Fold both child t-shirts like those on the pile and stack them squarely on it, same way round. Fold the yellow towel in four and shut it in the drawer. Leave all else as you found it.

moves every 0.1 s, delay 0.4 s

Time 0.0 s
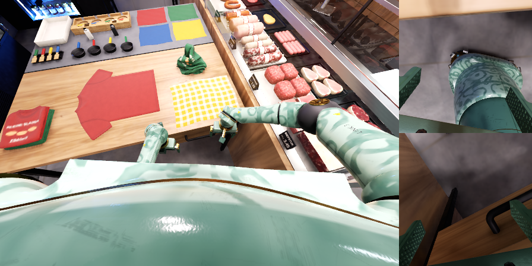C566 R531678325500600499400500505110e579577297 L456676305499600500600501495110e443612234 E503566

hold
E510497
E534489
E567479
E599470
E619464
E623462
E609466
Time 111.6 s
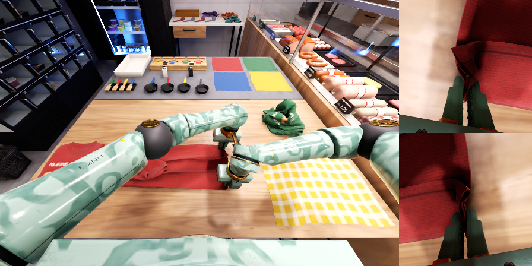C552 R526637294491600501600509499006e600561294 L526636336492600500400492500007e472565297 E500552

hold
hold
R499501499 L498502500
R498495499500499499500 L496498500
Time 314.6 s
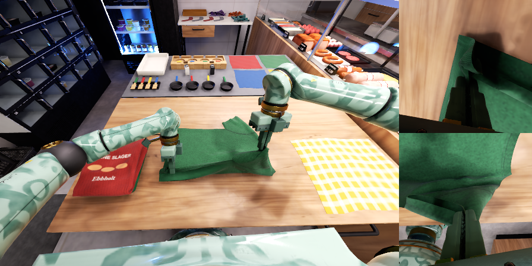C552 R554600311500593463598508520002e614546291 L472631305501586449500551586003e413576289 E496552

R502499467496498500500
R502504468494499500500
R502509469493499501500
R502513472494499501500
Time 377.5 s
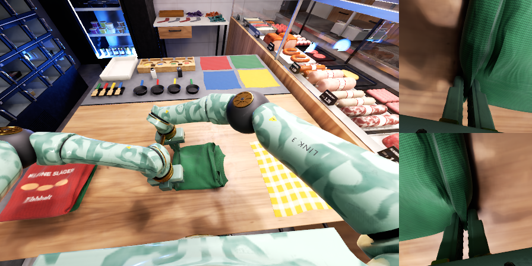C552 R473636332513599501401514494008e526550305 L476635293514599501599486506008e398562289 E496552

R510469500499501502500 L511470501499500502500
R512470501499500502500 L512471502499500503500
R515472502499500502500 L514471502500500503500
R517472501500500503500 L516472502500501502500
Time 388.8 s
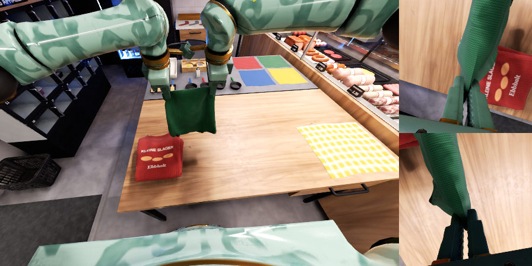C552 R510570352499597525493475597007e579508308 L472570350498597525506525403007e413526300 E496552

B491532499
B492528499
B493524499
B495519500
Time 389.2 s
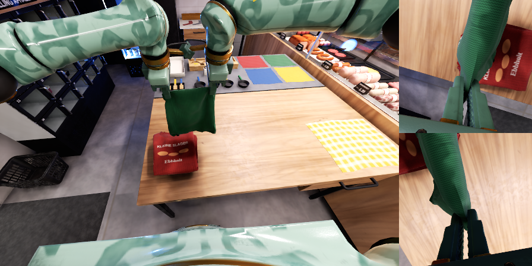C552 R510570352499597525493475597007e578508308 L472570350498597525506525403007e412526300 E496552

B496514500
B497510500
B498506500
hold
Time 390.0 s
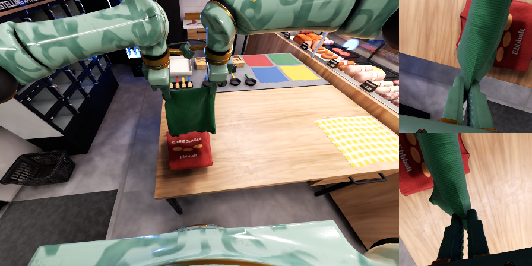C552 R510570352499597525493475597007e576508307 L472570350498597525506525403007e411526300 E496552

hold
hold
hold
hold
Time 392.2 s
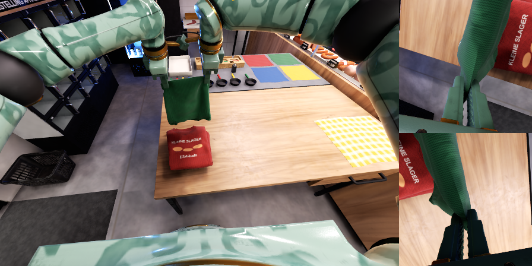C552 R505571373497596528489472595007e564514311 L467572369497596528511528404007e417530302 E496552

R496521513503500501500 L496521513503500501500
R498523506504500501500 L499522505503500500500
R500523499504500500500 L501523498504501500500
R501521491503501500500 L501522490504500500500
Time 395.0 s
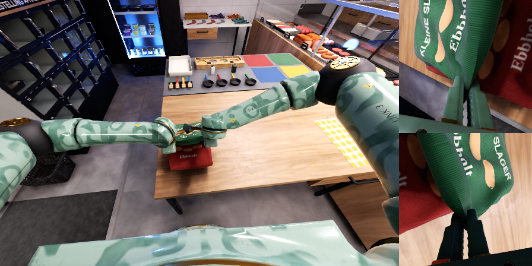C552 R507625341494588547489452587007e572538314 L469625336494588547511548413007e403560293 E496552

R502506486 L502505486
R500503493 L501502493
R500500498
hold
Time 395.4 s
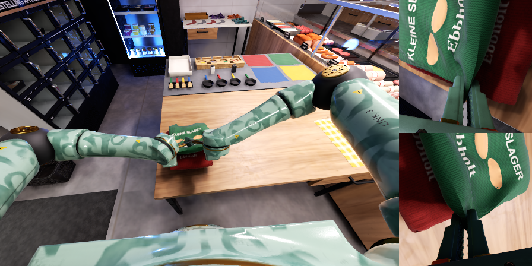C552 R509630331494587548489452587007e572541314 L470630327494588548511548413007e403565292 E496552

hold
hold
hold
L500500499
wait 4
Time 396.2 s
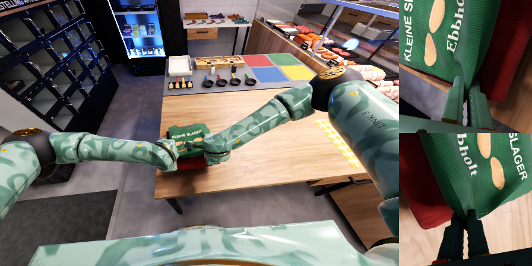C552 R509631329494588548489452587007e571543314 L470631324494588548511548413007e403566291 E496552

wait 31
R500503495498501500500 L500502496499501501500
R501505492496501500500 L500505492497501501500
R501506491496500499500 L500506490496500500500
R501506491496500499500 L501506490496500499500
R500506491497500500500 L501505491497500499500
R500505493498500500500 L500504493498500500500
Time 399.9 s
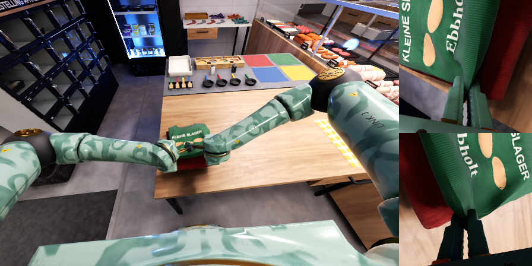C552 R509632327494589546490454588007e571543314 L470632323494588547510547412007e403567291 E496552

L500503496
R500500498499500500500 L500501498499500500500
L500500499
hold
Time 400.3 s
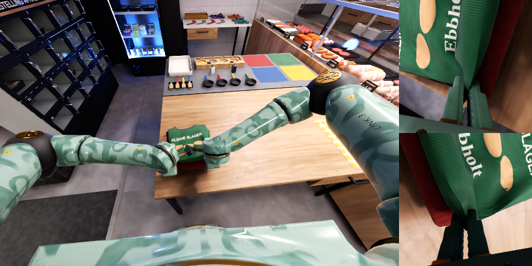C552 R509635324495591541490458590007e571545314 L471634319495591542511542410007e403568290 E496552

hold
hold
R501500500500500500523 L500500500500500500523
L500499499
R500500496498500500500 L501499496498500499500
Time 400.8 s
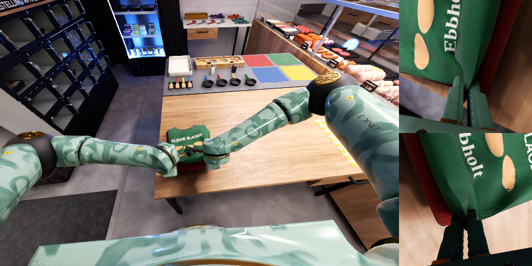C552 R509635323495591540489459591007e571545314 L471635318495591541511541409007e403568290 E496552

R500499491496500499500 L501499491496500499500
R501499487494500499500 L501499487493500499500
R501498484492500499500 L501497485491500499500
R501495483489499499500 L502494484489500499500
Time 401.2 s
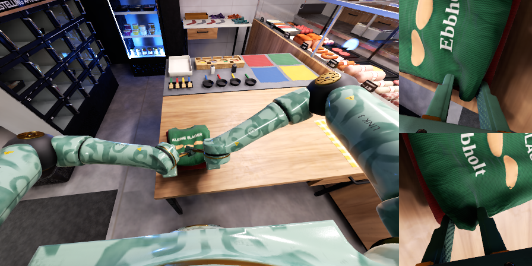C552 R509635323495592540489460591030e572545314 L471635318495591540511541409030e403568290 E496552

R501490484487499499500 L502490484488500499500
R502486485487500498500 L501485484487500498500
R502481486487501498500 L501481486486500498500
R504475489487500499500 L497475489487500499500
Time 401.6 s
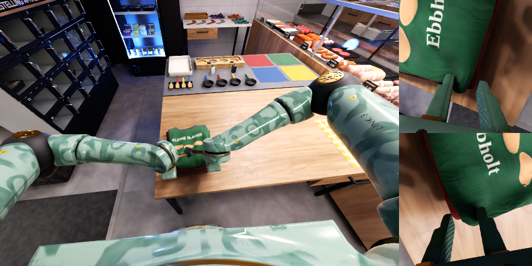C552 R510634317497595530489470595030e572545313 L471634312497596529511530405030e402567290 E496552

R508470494488500499500 L493470493488500499500
R515467500489500499500 L487467498489500499500
R520467505491500499500 L480467502491499499500
R524471508493500499500 L475471503493499499500
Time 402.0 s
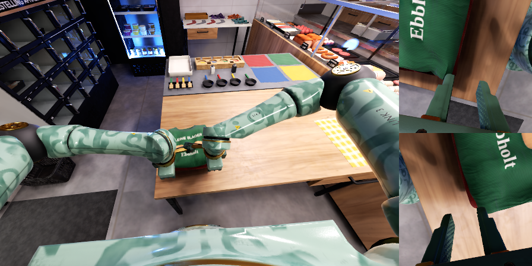C552 R511627311499599510488490599030e575541313 L472627306499600510512510401030e401562292 E496552

R524477508495500499500 L474477502495500499500
R515487505497500499500 L484487501
R505496501
L499500500
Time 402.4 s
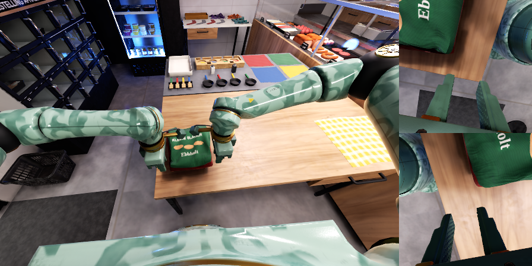C552 R518613312500600495488505599030e584532311 L464613305501600495512495401030e395551291 E496552

hold
R500500500
hold
B500499500
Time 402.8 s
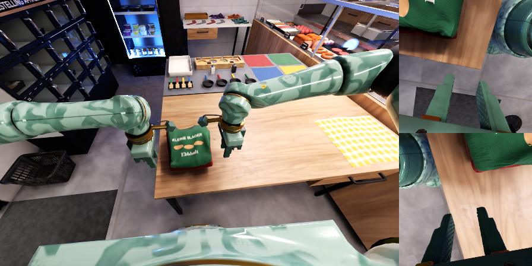C552 R523608313501600491488509599030e590528308 L459609306502600492512492401030e389547287 E496552

B500495500
B501490500
B502484500
B502478500
B502473500
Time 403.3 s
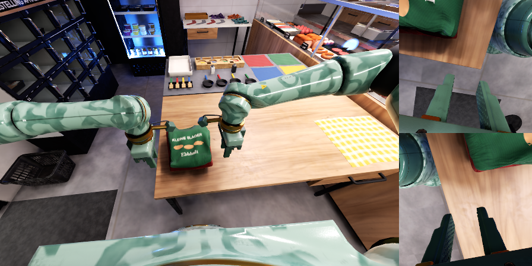C552 R523609313501600491488509599030e590528308 L459609306502600492512492401030e389547287 E496552

B502469500
B503464499
L501499500 B503460499
B504455500
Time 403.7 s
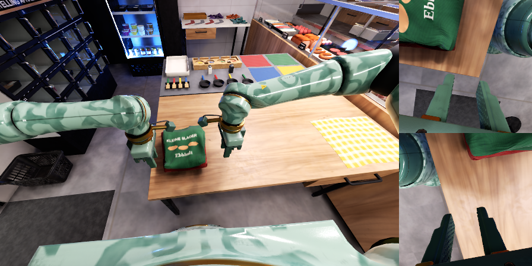C552 R523609313501600491488509599030e588528308 L459609306502600492512492401030e388547287 E496552

B504452500
B504448500
B505446499
B505443499
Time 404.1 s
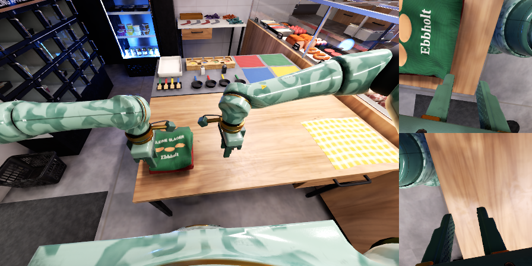C552 R523609313501600491488509599030e587528308 L459609306502600492512492401030e387547287 E496552

B505441500
B505438500
B505438499
B505437499
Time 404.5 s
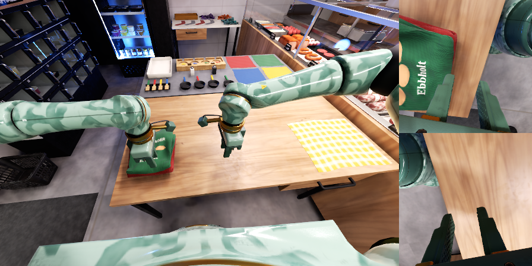C552 R523609313501600491488509599030e587528308 L459608306501600492512492401030e386547287 E496552

B505437500
B505436500
B505437499
B505439499
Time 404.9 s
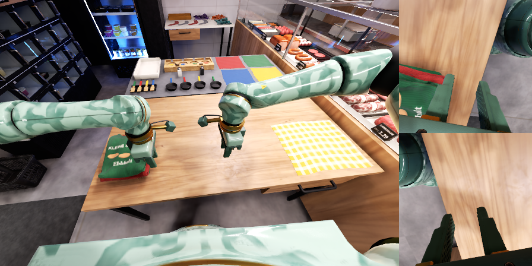C552 R523609313501600491488509599030e586528308 L459608306501600492512492401030e386547287 E496552

B505441500
B505442500
B505444500
B505447499
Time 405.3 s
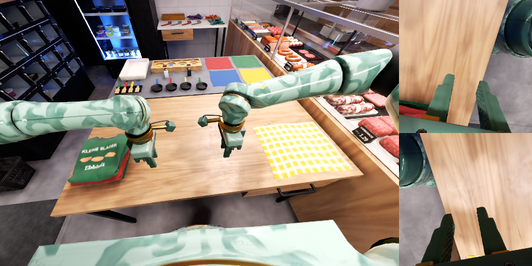C552 R523609313501600491488509599030e586528308 L459608306501600492512492401030e386547287 E496552

B504450499
B503454500
B503458500
B503462500
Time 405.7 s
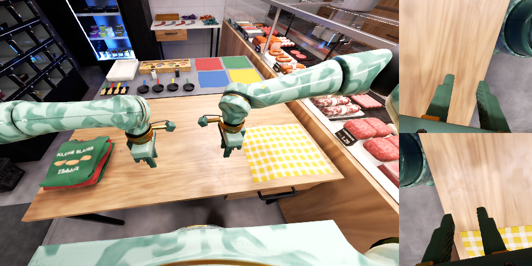C552 R523609313501600491488509599030e586528308 L459609306501600492512492401030e386547287 E496552

B503467500
B503472499
B502477499
B501482500
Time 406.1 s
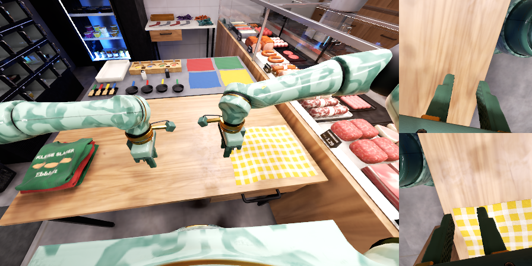C552 R523609313501600491488509599030e587528308 L459608306501600492512492401030e387547287 E496552

B501488500
B501493500
hold
hold
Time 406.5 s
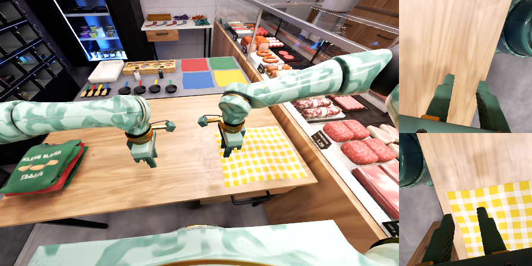C552 R523609313501600491488509599030e588528308 L459609306501600492512492401030e388547287 E496552

hold
hold
hold
hold
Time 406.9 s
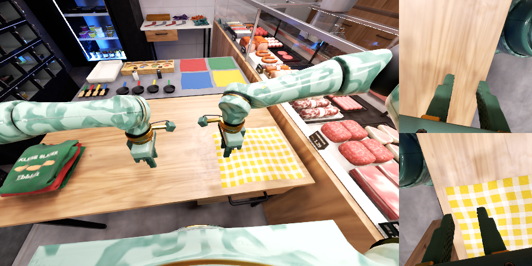C552 R523609313501600491488509599030e590528308 L459609306501600492512492401030e389547287 E496552

R500504500e501506501 L500504500e500501501
R500512500e502516502 L500511500e500505504
R500519500e502525504 L500519500e500511506
R500524500e502530505 L500524500e499516506
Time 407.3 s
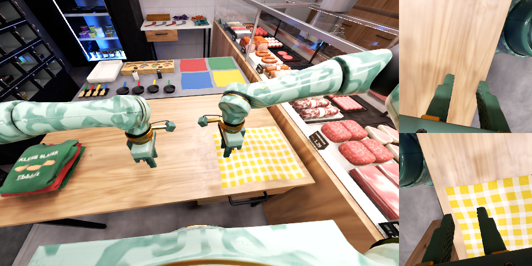C552 R523609313501600491488509599030e590528308 L459609306501600492512492401030e389547287 E496552

R500526500e502531505 L500526500e500518506
R500523499e502527505 L500522499e500516506
R500519499e502525505 L500518499e499515506
R500514499e503523505 L500514500e499512506
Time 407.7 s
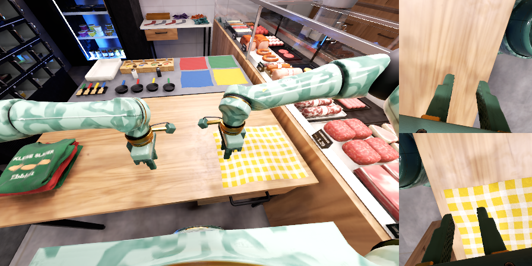C552 R523609312501600491488509599030e590529307 L459609304501600492512491401030e389543287 E496552

Re503514503 L500507500e500504504
L500500499
hold
hold
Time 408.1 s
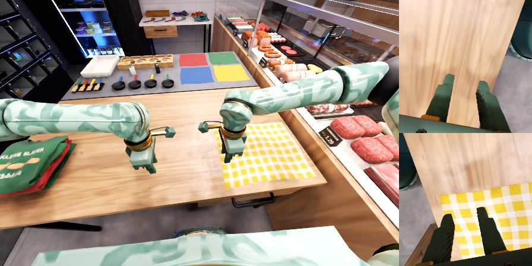C552 R523610308501600491488509599030e592532306 L459610301501600492512492401030e389541286 E496552

hold
R500500507500496500500 L506501499500496500500
R500500513501492500500 L513500497500492500500
R501501521502488501500 L520500496500488500500
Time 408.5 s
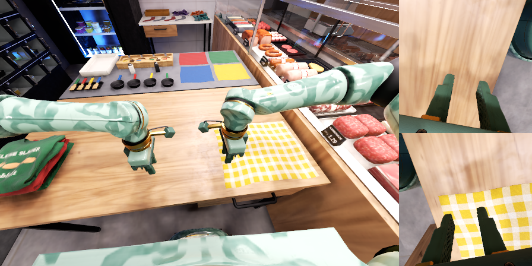C552 R524608308501600492488508599030e592533307 L459608300501600492512492401030e389540287 E496552

R501501527503485501500 L524501496500485501500
R501502528503483501500 L526503496500484501500
R500503527503483500503 L527503496501483500503
R500503526503483500500 L526503496501483500500
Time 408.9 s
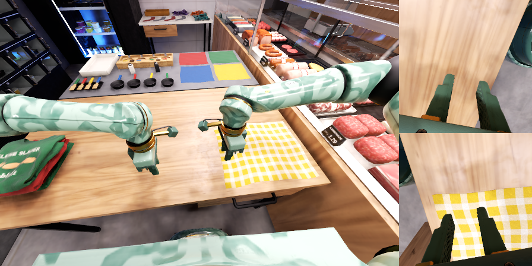C552 R523608312501600492480508598030e592532307 L463608299502600492520492402030e391540288 E496552

R500503526503483501500 L526503496500483500500
R500504525503483501500 L527504496500483500500
R501505524503484501500 L527505496501483500500
R500505523503483501500 L526505497501483500500
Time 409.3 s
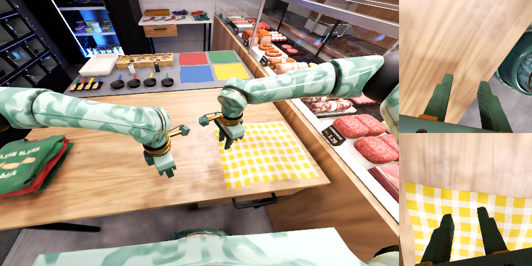C552 R524610324502600497455504589033e589531307 L475610297503600494544493411033e401539295 E496552

R500504522503483500500 L526505498501483500500
R500505522503483500500 L526505498500483500500
R501506521502483500500 L526505498500483500500
R501506519502483500500 L526506498500484501500
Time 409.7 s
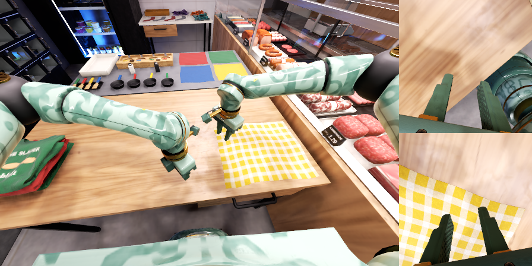C552 R524612335501600501434500575033e586531308 L487612296505600495566494425033e412539300 E496552

R500507519503483499500 L526507498500483501500
R500509519503484499500 L526508499500483500500
R500510519502483499500 L526509499500483500500
R501510518502483499500 L526510499500483501500
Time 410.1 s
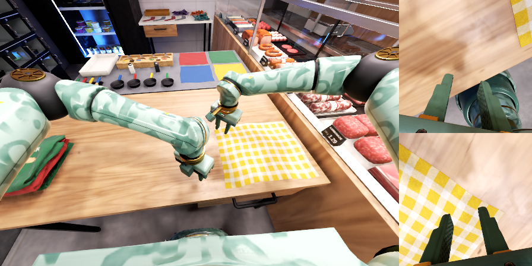C552 R524614345500600503416498555033e583533310 L498614295505600497584494445033e425539303 E496552

R501511517503483499500 L527511499501484501500
R501512516503483499500 L526511498501484500500e526510498
R500513516503483499500 L526512499500483500500
R500514515502484499500 L526513500500483500500
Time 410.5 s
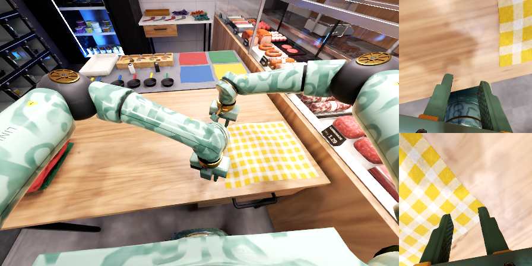C552 R524619354500600506405498531033e579535311 L510618295505600498595495469033e438540304 E496552

R500514514502484499500 L526513500500484501500
R500511511502487499500 L521510500500487501500
R500507507502491499500 L514507500501491500500
R500503503501495499500 L507503500501495499500
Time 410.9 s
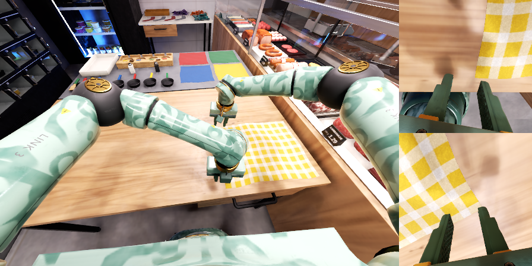C552 R524624361499600510400499505033e575539312 L522624294504600499600496495033e451543303 E496552

R500501500
hold
hold
R500507498499500500500 L500507499500500501500
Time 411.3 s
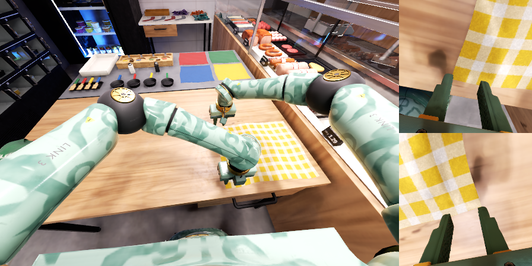C552 R524629365499599512401500487033e572543312 L530628295503600500599497513033e461546301 E496552

R500514497497500500500 L501514499500500502500
R501517497496500500500 L502517499500501502500e505518495
R501516497496500500500 L501515499500501502500e502522495
R500509498 L500509499e501514497
Le500504499
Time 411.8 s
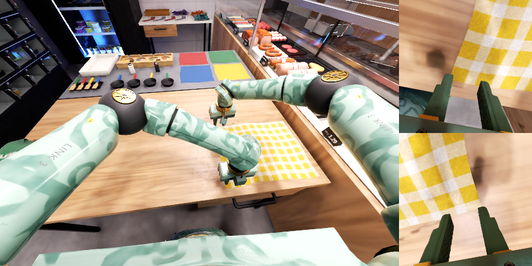C552 R524630365499599511401500487033e571545312 L530629295503600500599497513033e462547301 E496552

hold
hold
hold
R499501500 L500501500
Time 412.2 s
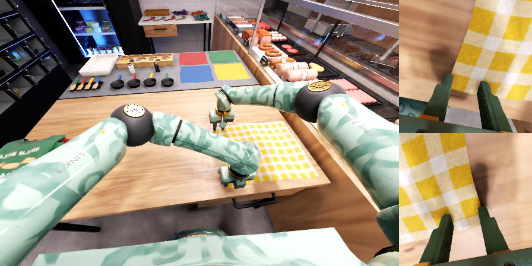C552 R524637364499600505401500487033e568550312 L531636294500600500599500513033e463555299 E496552

R500502500 L500502500
R500502499 L500502499
R500502499 L500502499
R500503499 L500502499
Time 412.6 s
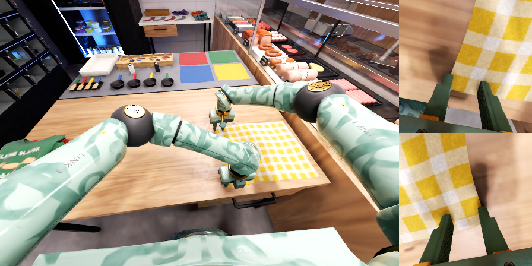C552 R524637364499600506401500487033e568550312 L531636294500600500599500513033e463555299 E496552

R500503500500500500495 L500502499500500500495
hold
L500503500
hold
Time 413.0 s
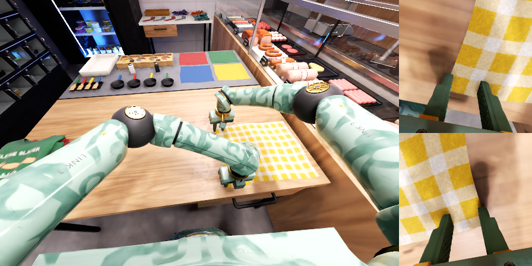C552 R524638364499600506401500487033e567550312 L531637295500600500599500513033e463556299 E496552

R500503499500500500494 L500502500500500500495
hold
R500503499500500500495 L500502500500500500494
hold
